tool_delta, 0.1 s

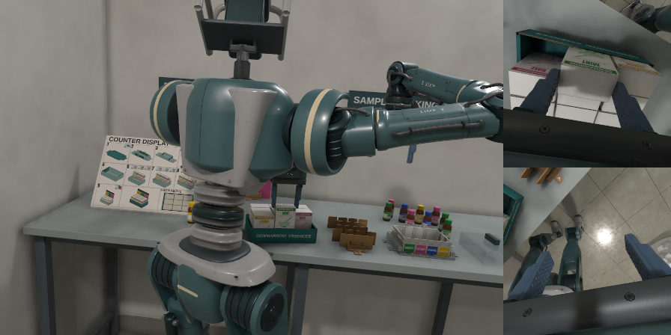R 378 139 908, -1 100 0, 82 0 -57, 90. L 135 353 1092, -1 100 -2, -99 -1 -15, 66. Base. Camera 482, 2 21 98, 100 -7 0

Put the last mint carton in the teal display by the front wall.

R500500500 L500499518500500500499 B500500500
